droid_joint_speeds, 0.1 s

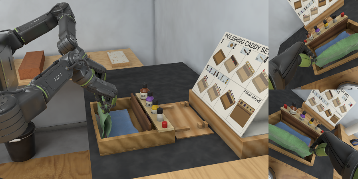R joints 83 67 -76 127 63 -75 63, 451 -229 144, 0 9 -100, 100 2 0, 0, tips 15 38 126, 17 51 126, 7 45 63, -10 43 56, -22 42 51. L joints 113 15 -107 113 -111 75 -74, 444 -23 145, 0 -6 -100, -100 -3 0, 0, tips 15 -39 125, 16 -53 126, 6 -45 63, -10 -43 56, -22 -42 51. Torso joints 371. Base. Camera 371 -1125 591, 19 90 -39, 97 -22 -5

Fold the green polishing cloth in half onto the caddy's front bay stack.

[-0.07, -0.10, -0.03, -0.14, -0.09, 0.06, -0.02, 1.00, 0.000, 0.000, 0.000, 0.000, 0.000, 0.000, 0.000, 0.000, 0.000, 0.000, 0.000, 0.000, 0.000, 0.000, 0.000, -0.10, -0.01, -0.08, -0.13, -0.10, -0.09, -0.06, 1.00, 0.000, 0.000, 0.000, 0.000, 0.000, 0.000, 0.000, 0.000, 0.000, 0.000, 0.000, 0.000, 0.000, 0.000, 0.000, 0.000, 0.000, 0.000, 0.00]
